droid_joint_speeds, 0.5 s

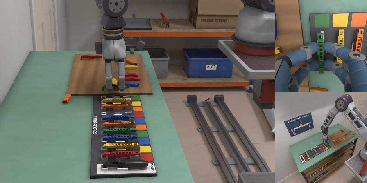R joints -19 40 110 1 32 -72, 758 165 51, -4 -1 -100, 1 100 -1, 7, tips 18 -12 146, 18 11 147, -18 12 146, -18 -12 146. Torso joints 434. Base. Camera 797 1325 511, -8 -92 -38, -100 8 2

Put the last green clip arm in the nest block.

[0.00, 0.03, 0.00, 0.01, -0.02, -0.01, 1.00, 0.000, 0.000, 0.000, 0.000, 0.000, 0.000, 0.000, 0.000, 0.000, 0.000, 0.000, 0.000, 0.000, 0.000, 0.000, 0.000]
